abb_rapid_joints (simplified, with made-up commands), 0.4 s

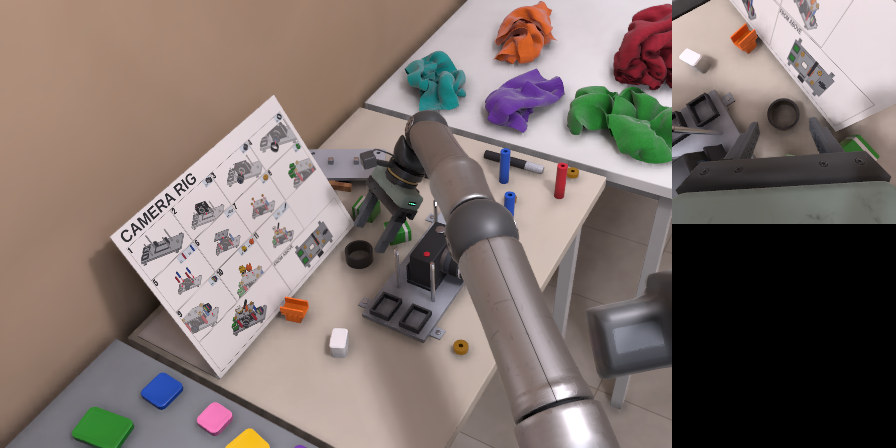R joints 44 73 -10 36 43 86 64, 601 -421 52, 29 49 -82, 86 -50 0, 72. Torso joints 485. Base. Camera -17 444 1063, 46 -57 -68, -83 -55 -10
MoveAbsJ [43.9,72.7,-10.0,36.0,42.6,85.8,63.7], v10, fine, tool0;
g_MoveTo 71.6;
Set_torso [485.3];
Set_base [0.0,0.0,0.0];

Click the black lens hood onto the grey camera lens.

MoveAbsJ [43.4,72.5,-9.8,37.6,42.8,84.4,63.3], v20, fine, tool0;
Set_base [0.0,-0.1,0.0];
